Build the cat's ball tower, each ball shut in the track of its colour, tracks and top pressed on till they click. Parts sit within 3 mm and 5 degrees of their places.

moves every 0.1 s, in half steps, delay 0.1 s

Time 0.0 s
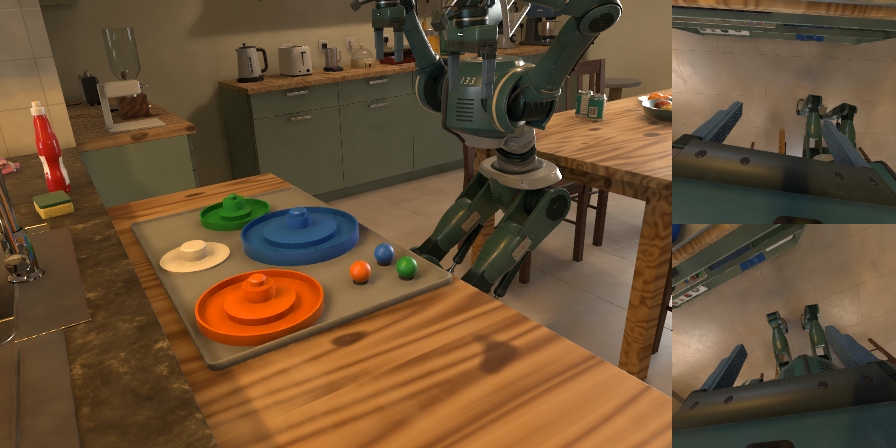C522 R533533617500600500467500594110e549495689 L564543522500600500467500594110e634506545

hold
B503502502
B511507508
B522514516
B533521524
B542527531
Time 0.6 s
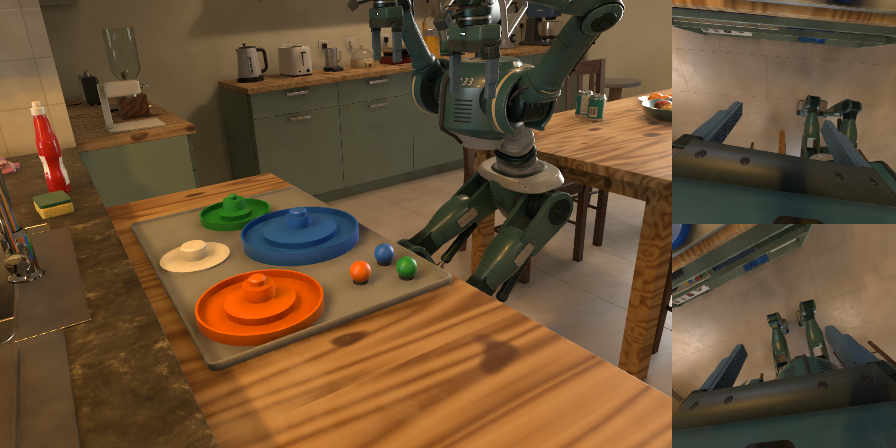C522 R530533610500600500464500593110e545495684 L564543516500600500464500593110e633506541

B549532536
B553536540
B555537541
B555536541
B552534539
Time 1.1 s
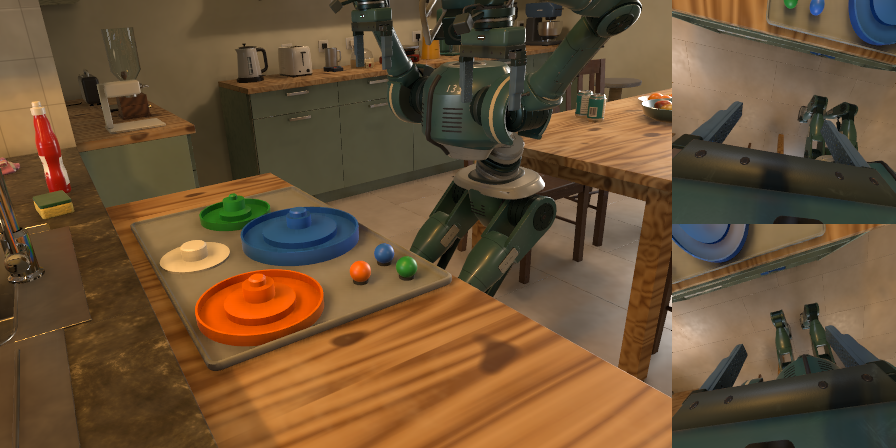C522 R519533573500600500452500587110e524495650 L565544484500600500451500587110e631506520

B547531535
B539526530
B530520523
B520513515
hold
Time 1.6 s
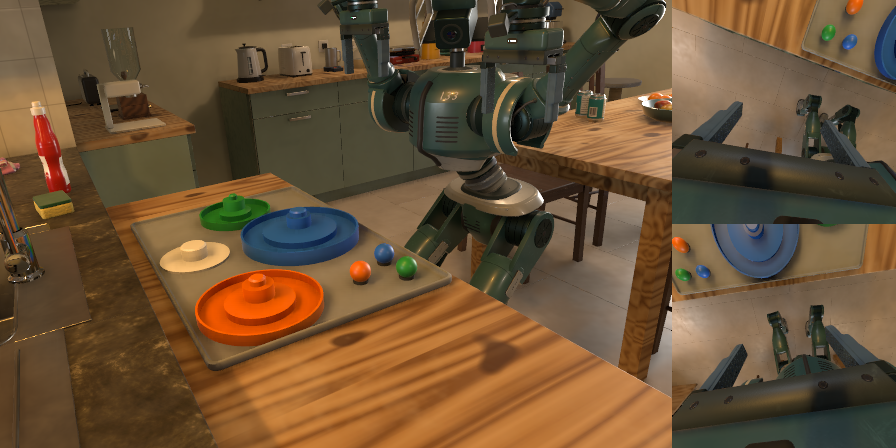C522 R513533542500600500442500582110e509495617 L569544459500600501442500582110e630506501

B502501502
hold
B502501501
B503502502
B505503503
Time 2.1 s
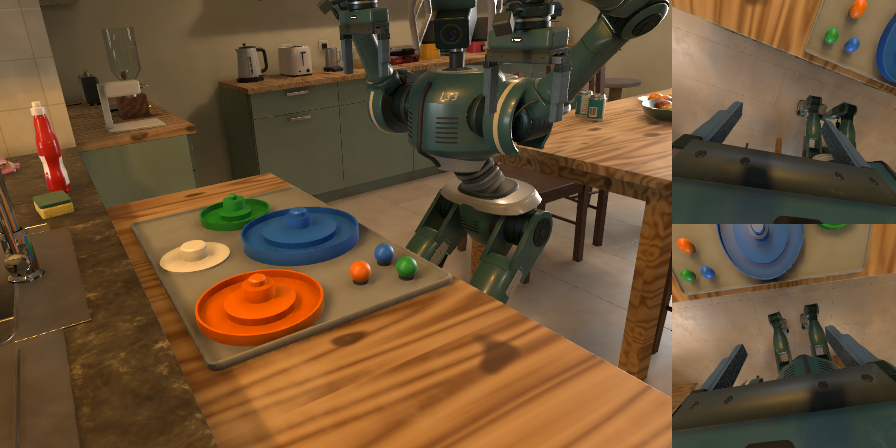C522 R513533540500600500442500581110e508495614 L570543458500600500442500581110e630506499

B505503504
B506504504
B507504505
B507505505
B507505506
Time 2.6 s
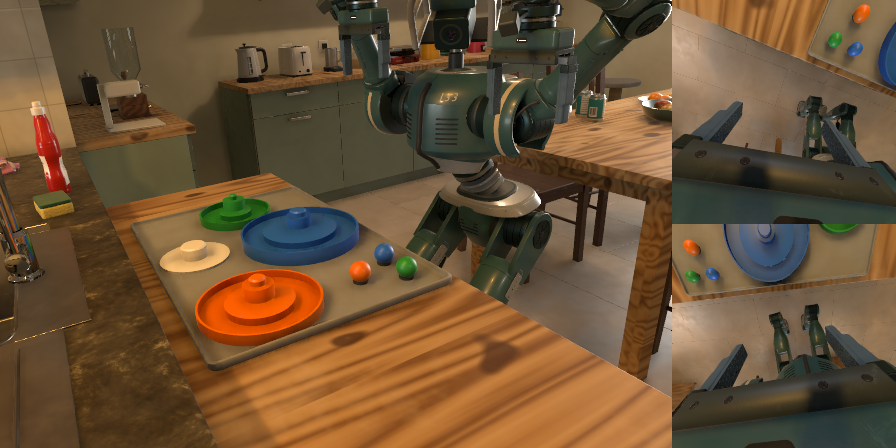C522 R513533536500600500440500580110e506495610 L571543455500600500440500580110e631506497

B508505506
B509505506
B509505506
B509506507
B509506507
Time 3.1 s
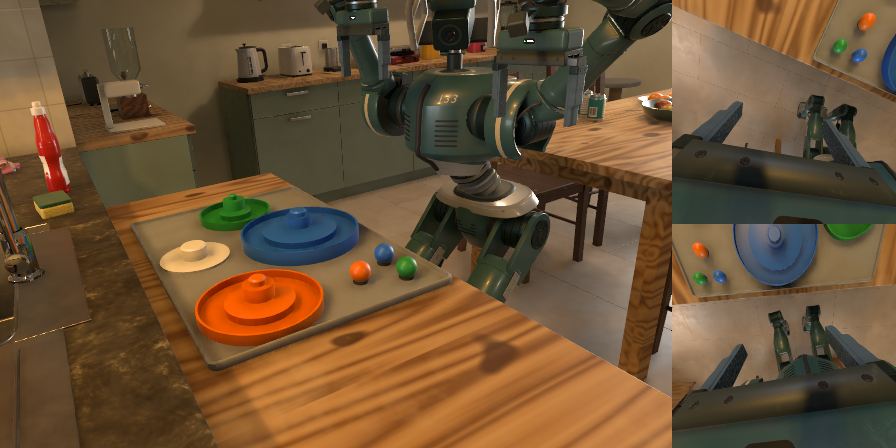C522 R512533530500600500439500579110e504495604 L572544450500600500439500579110e631506493

B510506507
B510506507
B510506507
B509506507
B509506506
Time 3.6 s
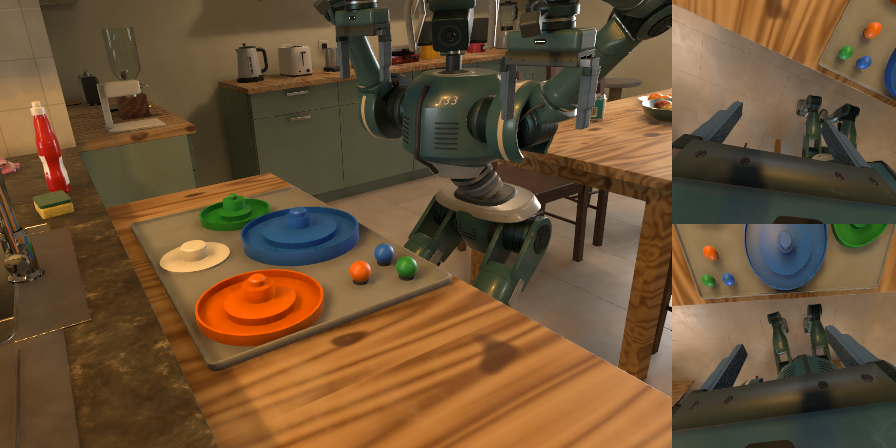C522 R512533523500600500437500577110e502495596 L573544444500600500437500577110e631506489

B508505506
B508505506
B508505506
B507505505
B506504505
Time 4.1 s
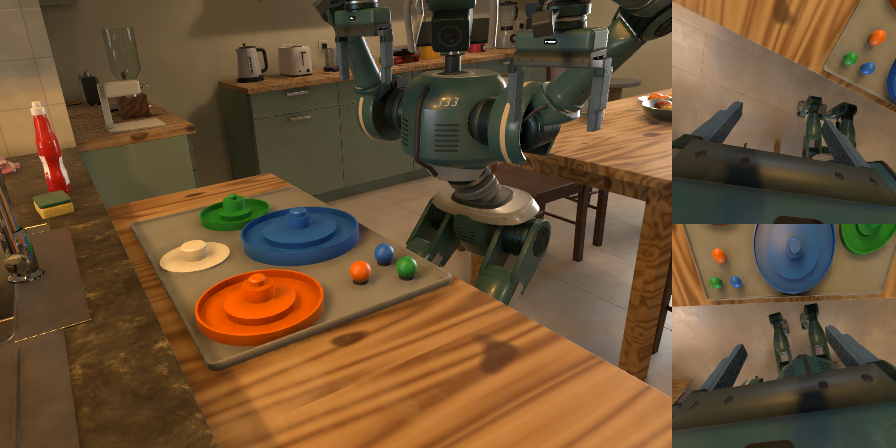C522 R511533517500600500435500576110e500495590 L575543439500600500435500576110e632506486

B506503504
B505503504
B504502503
B503502503
B503501502
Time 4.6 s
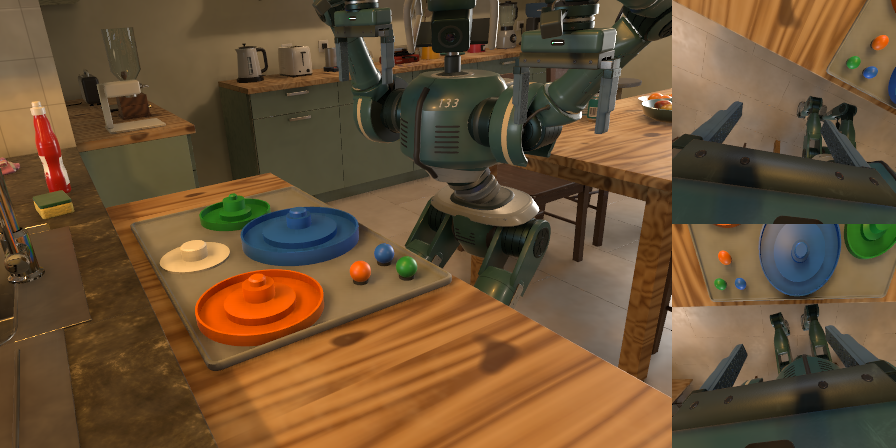C522 R511533513500600500434500575110e499495586 L576544436500600500434500575110e632506483

hold
hold
B500501500
hold
B501501501
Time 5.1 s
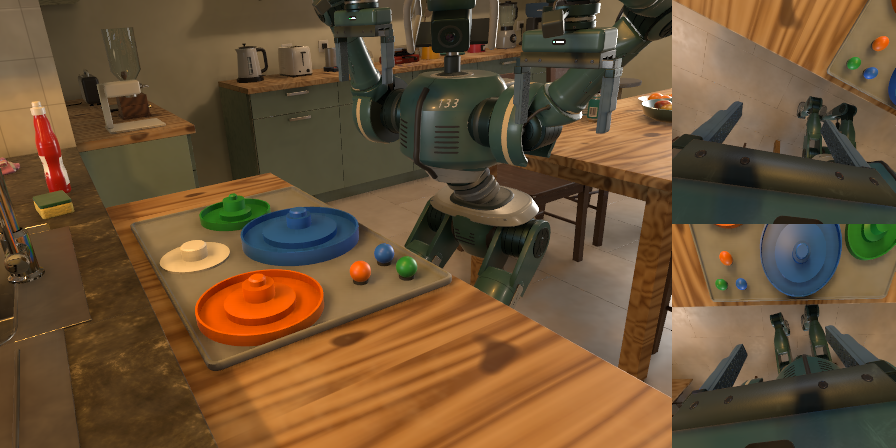C522 R511533512500600500434500575110e498495585 L576543436500600500434500575110e632506483

B502501501
B503501502
B503502502
B503502502
B503502502
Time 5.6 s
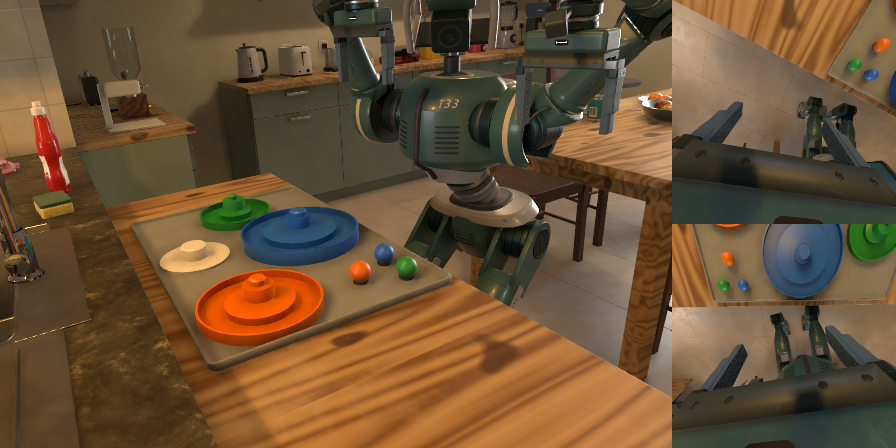C522 R511533510500600500433500574110e498495583 L576543435500600500433500574110e632506482

B504502503
B504503503
B504503503
B504503503
B505503504
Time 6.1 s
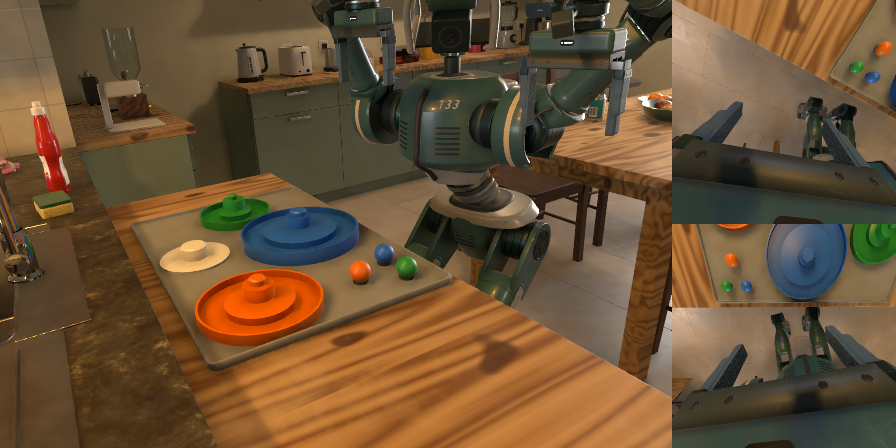C522 R511533508500600500433500574110e498495580 L577544432500600500432500574110e633506480

B505503504
B505503504
B504502503
B504502503
B505503503
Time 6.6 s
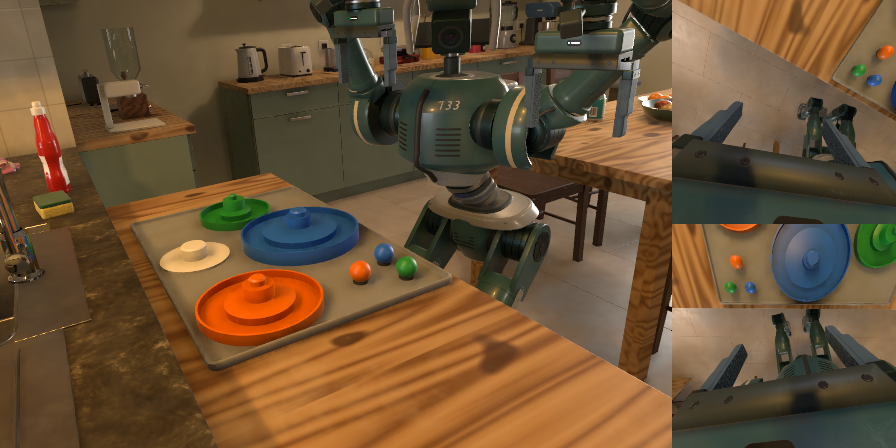C522 R511533504500600500432500573110e497495576 L578544430500600500432500573110e633506478

B505503503
B504503503
B503502503
B503502503
B503502502
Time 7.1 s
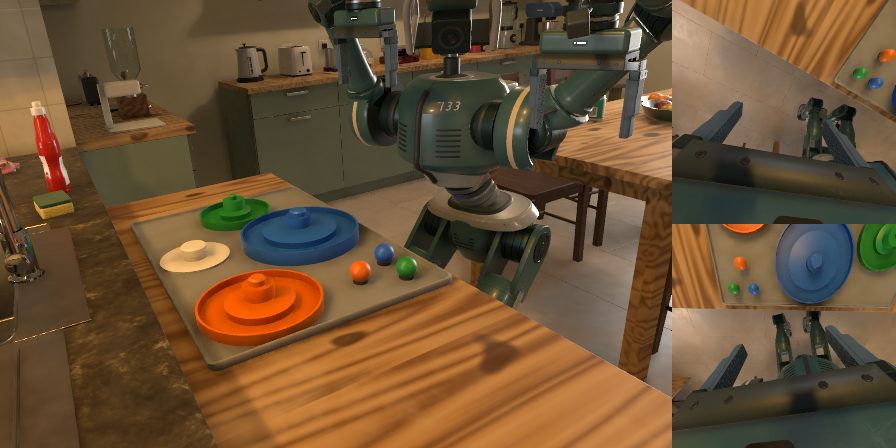C522 R512533501500600500431500572110e496495573 L579543428500600500431500572110e633506477

B503502502
B503501502
B502501501
hold
B501501501
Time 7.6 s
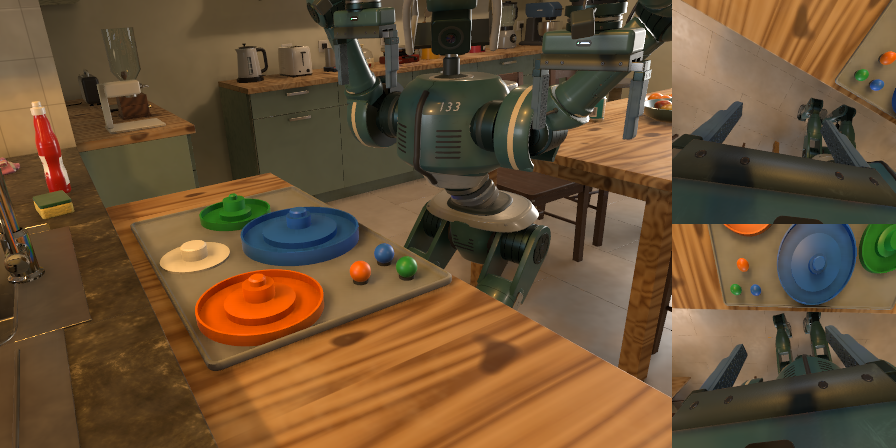C522 R511533499500600500430500572110e495495571 L579543426500600500430500572110e634506475

hold
hold
hold
hold
hold
L504502498500498500500
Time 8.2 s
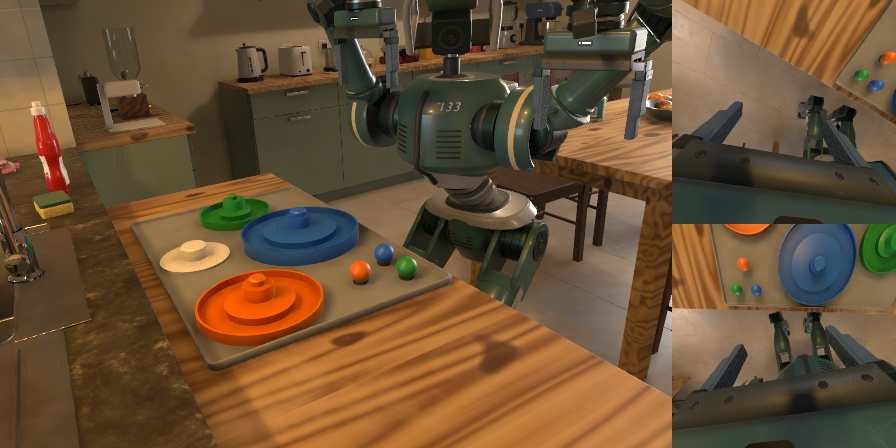C522 R512533499500600500430500572110e495495571 L580543426500600500430500572110e634506475

L514506497500494502500
L525510495502488504500
L531516493501482506500
L537522492503480506500e536528498
L543528492505476507500e543538496
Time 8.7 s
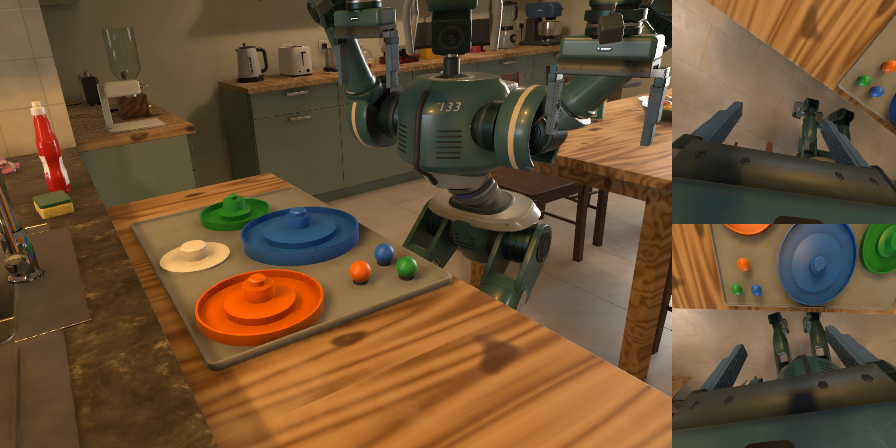C522 R511533499500600500430500572110e495495571 L585546425497600501423497564110e638509476

L545536493505472507500e547546495
L545546495507470509500e549552495
L539554496509472509500e549560493
L531562495511472509500e545568489
L518568498511470509500e540578482
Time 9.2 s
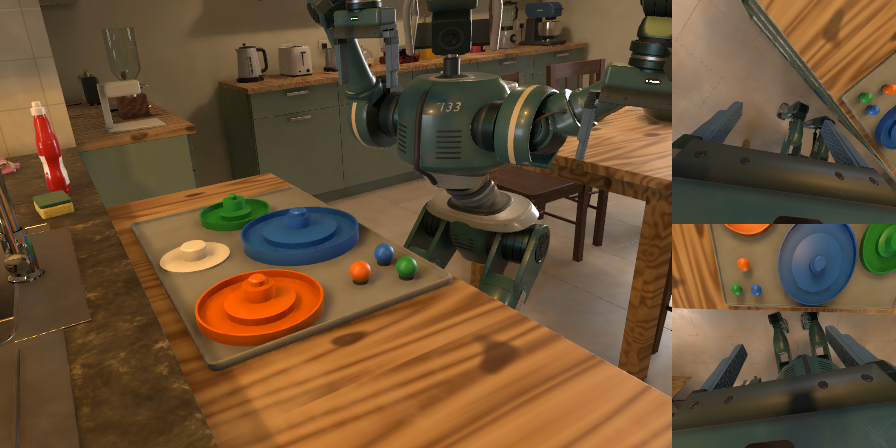C522 R512533499500600500430500572110e495495571 L596557423488599506411487543110e650521474

L504574502513472509500e532582479
L487576507513476509500e523588474
L469576509513480509500e510590467
L446574512515484508500e496594459
L426572518517488508500e479590452
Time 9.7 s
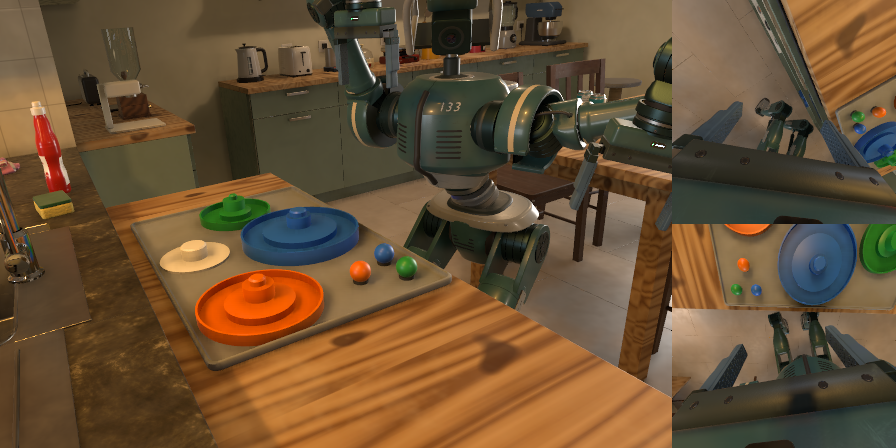C522 R512533499500600500430500572110e495495571 L593577425478597513405475520110e657543469

L405568524517496510500e462584444
L386560532517502510500e444582442
Re500498498 L373550541517508508500e426568438
L366540552515514506500e412550438
L361526562510518501500e402532441
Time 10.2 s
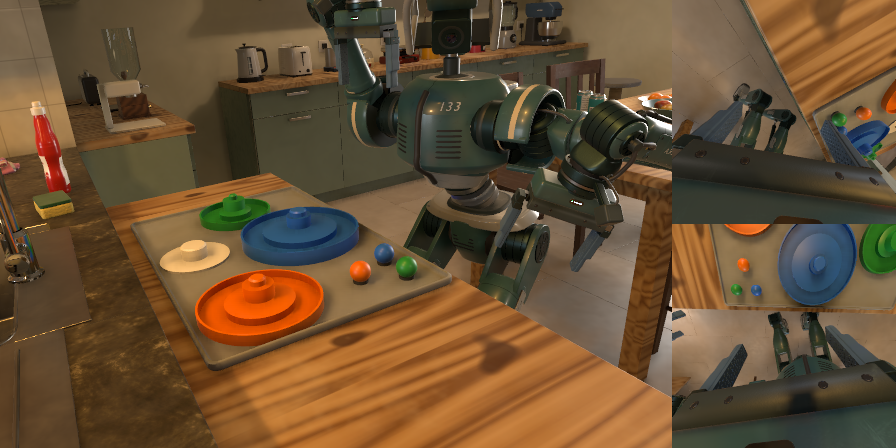C522 R512533499500600500430500572110e495494571 L566592432471592528407466515110e646565454

L366516570504520496500e393516446
L382506574499518494500e394498457
L393500575493518493500e395480465
Re500500500 L406498574487518491500e396470475
L418496570483516488500e399462481
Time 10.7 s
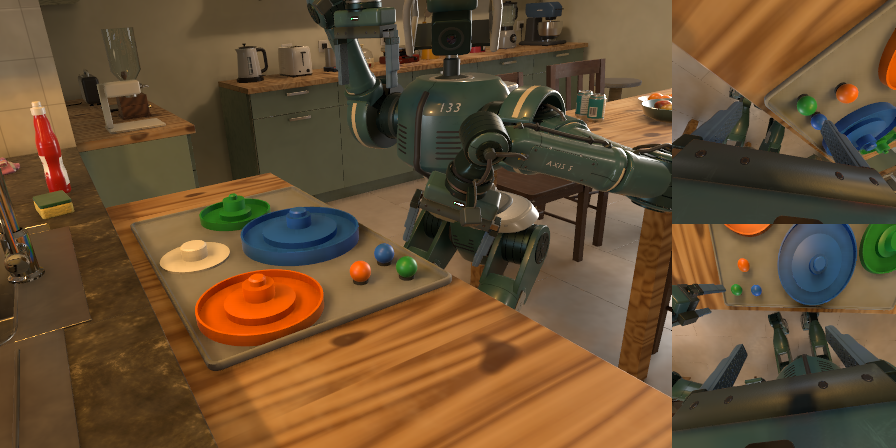C522 R511533499500600500430500572110e495495570 L534595451481593532410471531110e619567441

L431494565481514490500e408452492
L446498559481512490500e418448499
L457498550479510490500e429448505
L466496541479508492500e437448509
L473498531479506492500e446452512
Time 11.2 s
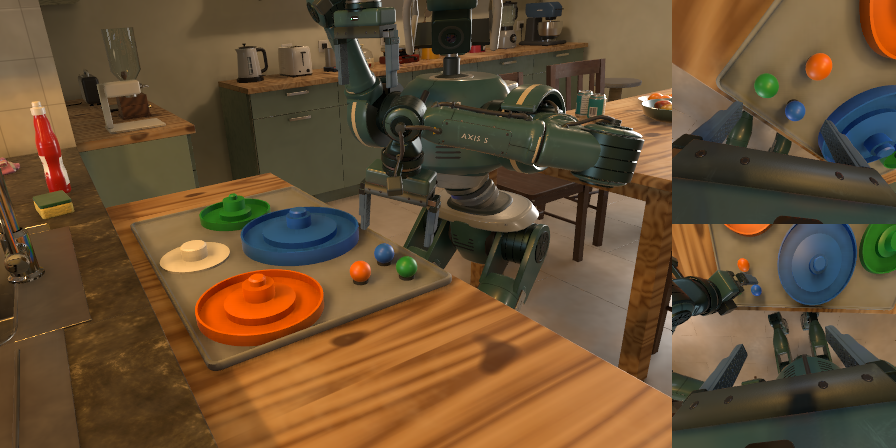C522 R511533499500600500430500572110e495494571 L518594466494599516412487545110e595555439

L479500524481506494500e456458513
L484500518485504494500e466466513
L491500513488502497500e475474511
L493500507490500497500e483480508
hold
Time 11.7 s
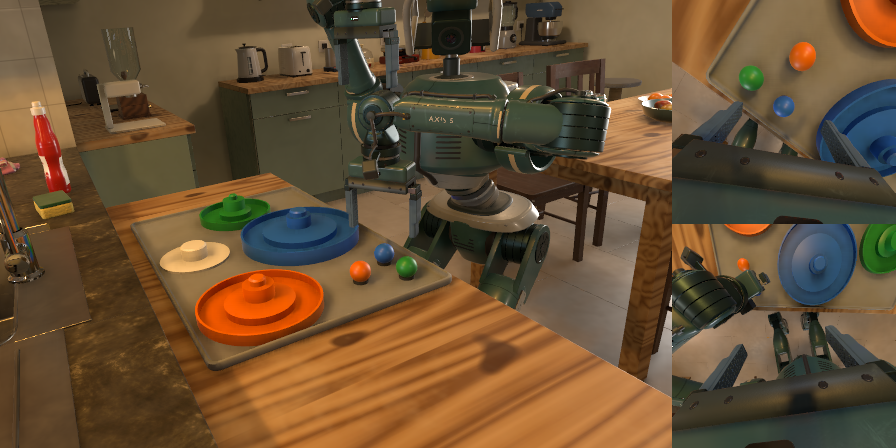C522 R511533499500600500430500572110e495495571 L514594471500600502413499549110e584545442

hold
L500500500
hold
hold
R479516512
R455534525500500500464
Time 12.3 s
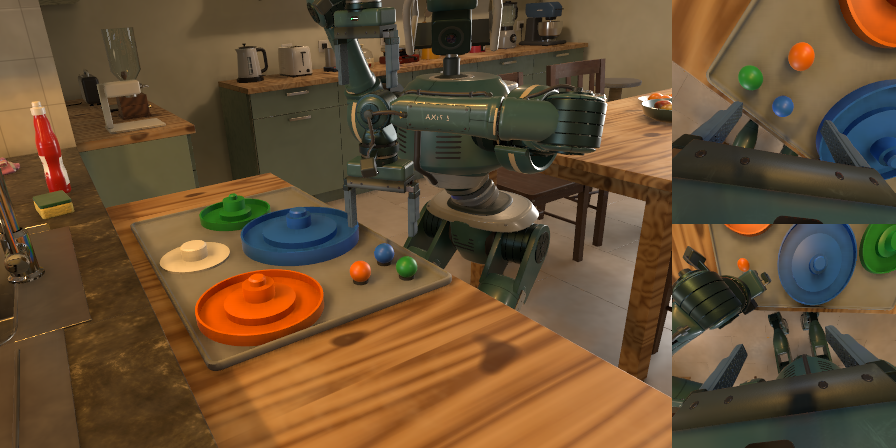C522 R511533499500600500430500572110e495495571 L514594472500600500413500549110e583543443

R432550539
R421558546e442510556
R416562549e443514560
R416562549e446518559
R416562549e434532553
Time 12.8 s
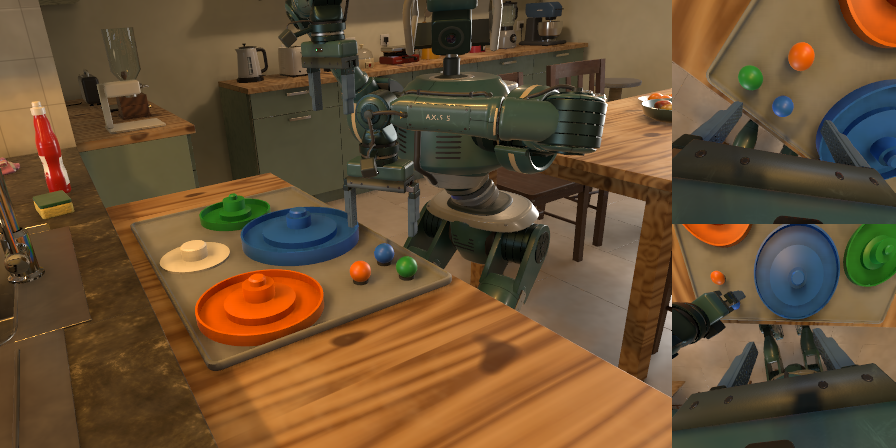C522 R493547510500600500430500572074e482497583 L514594472500600500413500549110e583544443

R414562549e428544551
R414562549e436546552
R414562549e450542551
R416562549500498500500
R416562549e448556551
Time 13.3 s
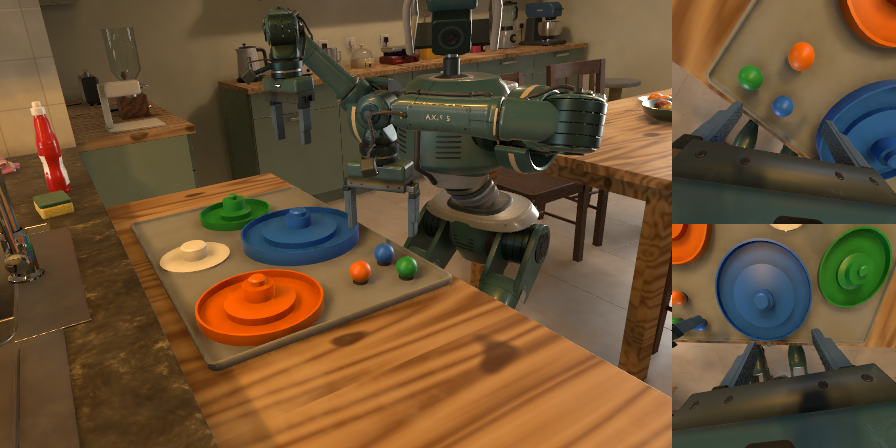C522 R470563522500600500430500571074e466507596 L514594472500600500413500549110e583544443

R414564549e453560549
R414562549e463556546
R416562549e465564547
R416562549e467566545
R414564551e469572543
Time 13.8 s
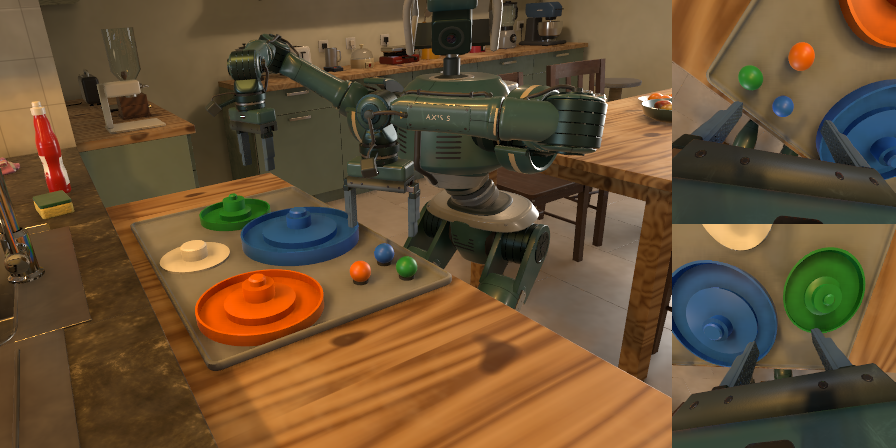C522 R448579535501600499429501571074e455522609 L514594472500600500413500549110e583544443

R418560550e478562538
R431550541
R449538529
R472520515
R489508507
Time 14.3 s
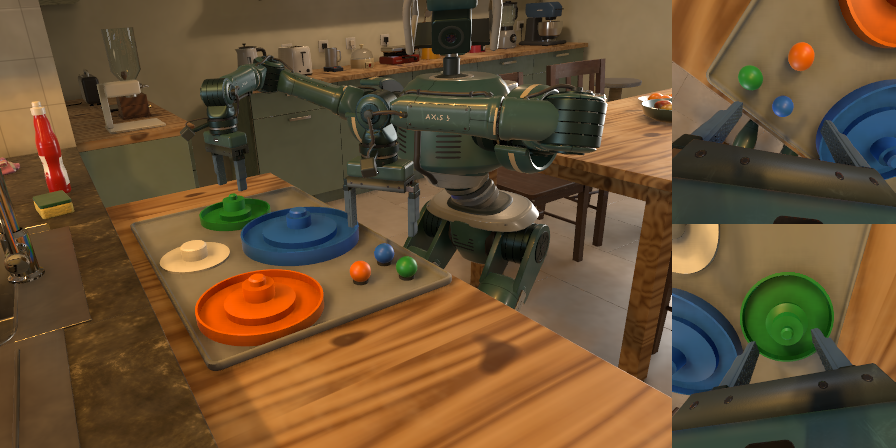C522 R431592545501600500429501571074e450536618 L514594472500600500413500549110e583543443

hold
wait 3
R502498498
hold
hold
hold
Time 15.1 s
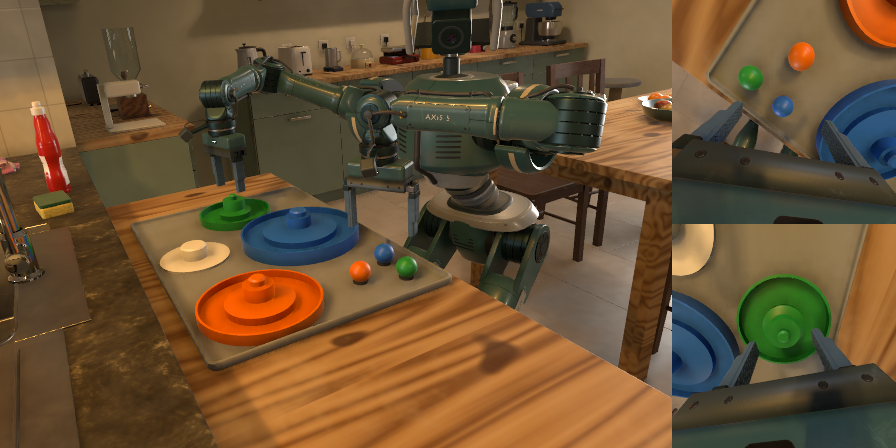C522 R430593546500600500429500571074e449536619 L514594472500600500413500549110e583543443

R500500498 L504518504500502500460
L505538507500502500460
L504556504500502500460
L500558500500500500461
L500552500
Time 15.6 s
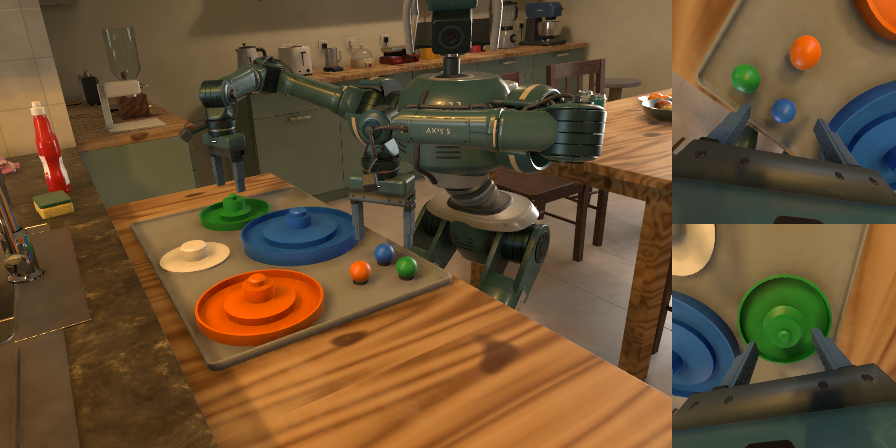C522 R430593545500600500429501571074e449536618 L514603472500600500414500550084e583546442

L500540500
L500524500
hold
hold
L500500500500500500474
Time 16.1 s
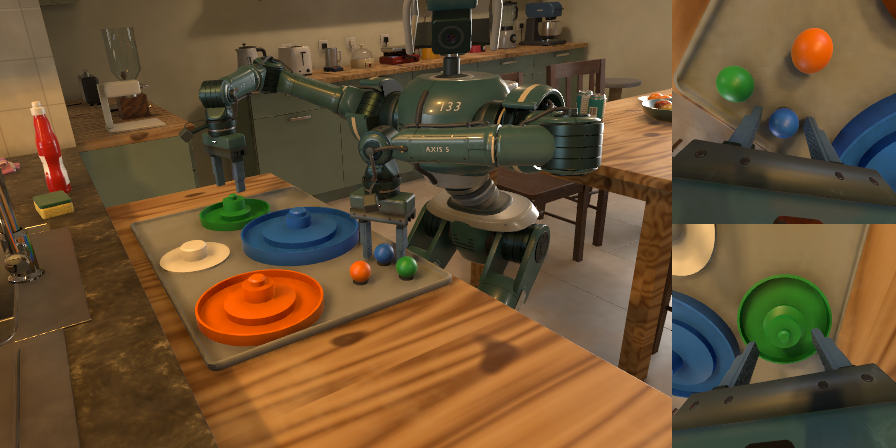C522 R430593545500600500429501571074e449536618 L514610472500600500413500550058e583551441

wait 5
L500500500500500500495
hold
hold
hold
hold
L498478504500504500500
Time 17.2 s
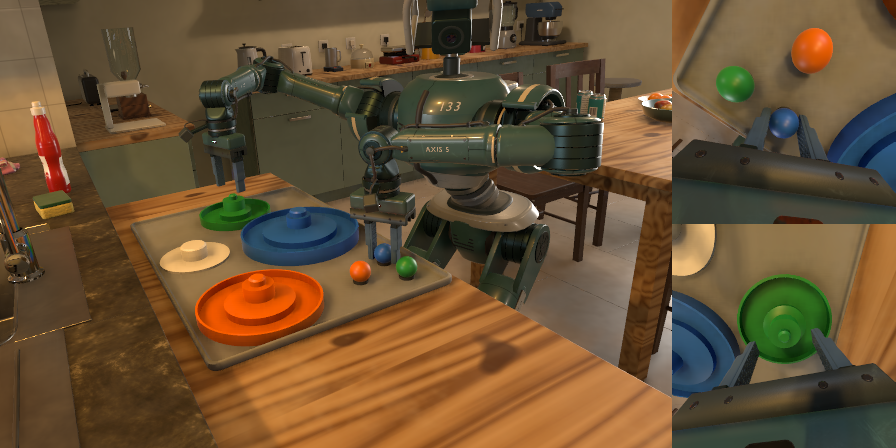C522 R430593545500600500429501571074e449536618 L514610472500600500413500550036e583551441

L495458513500508500500
L481452544500516500500e468468515
L470460573500524500500
L462472593498530500500
L460482596500530500500
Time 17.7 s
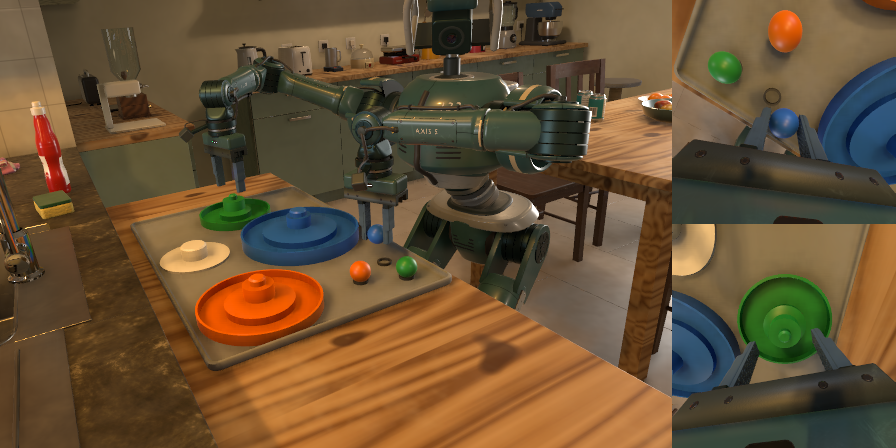C522 R430593545500600500429500571074e449537618 L511601481500600500419500559036e576546444

L457490598500530500500
L457492598502530500500
L457496600500532500500e422490554
L460498596500530500500e428492557
L467500581500524500500e440496552
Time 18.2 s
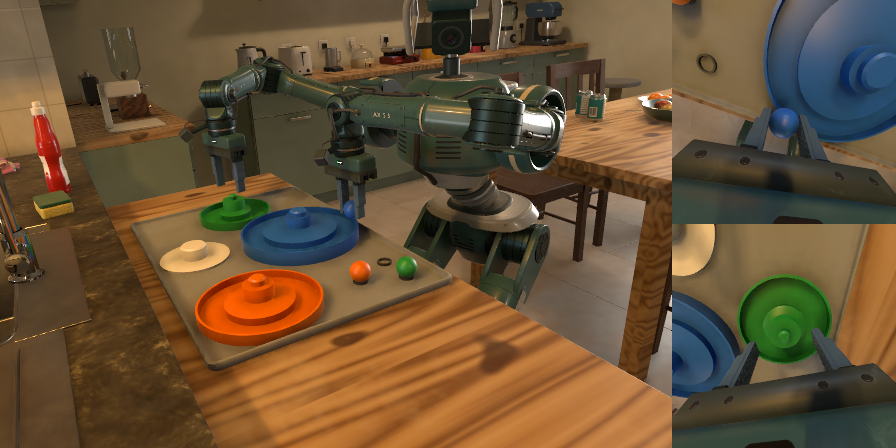C522 R430593545500600500429500571074e449537618 L500598506500600500439501579036e555543456

L476500558502518502500e460500538
L487500531502510502500
hold
hold
hold
